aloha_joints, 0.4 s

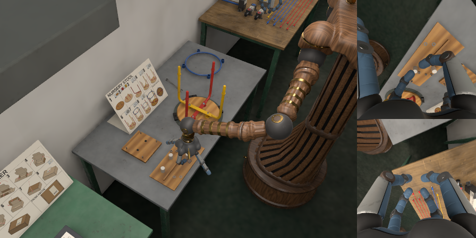R joints 83 86 -82 117 90 -98 98, 539 -485 389, 0 0 -100, 43 -90 0, 40, tips 0 -30 179, 30 0 179, 0 30 179, -29 0 178. L joints 98 84 -110 88 85 -70 -107, 434 773 144, -1 -2 -100, 16 99 -2, 22, tips 0 21 163, 144 0 159, 0 -21 163, -146 0 157. Torso joints 376. Base. Camera -42 1617 1579, 35 -55 -75, -84 -54 1
[1.708, 1.471, -1.925, 1.542, 1.490, -1.229, -1.870, 0.11, 0.000, 0.021, 0.163, 0.144, 0.000, 0.159, 0.000, -0.021, 0.163, -0.146, 0.000, 0.157, 1.450, 1.509, -1.436, 2.046, 1.578, -1.717, 1.717, 0.20, 0.000, -0.030, 0.179, 0.030, 0.000, 0.179, 0.000, 0.030, 0.179, -0.029, 0.000, 0.178, 0.376, 0.000, 0.000, 0.000]

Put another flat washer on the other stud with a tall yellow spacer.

[1.621, 1.360, -1.966, 1.283, 1.468, -1.136, -2.145, 0.11, 0.000, 0.021, 0.163, 0.147, 0.000, 0.156, 0.000, -0.021, 0.163, -0.146, 0.000, 0.157, 1.451, 1.506, -1.439, 2.046, 1.574, -1.715, 1.717, 0.20, 0.000, -0.030, 0.179, 0.030, 0.000, 0.179, 0.000, 0.030, 0.178, -0.029, 0.000, 0.178, 0.378, 0.000, 0.000, 0.000]
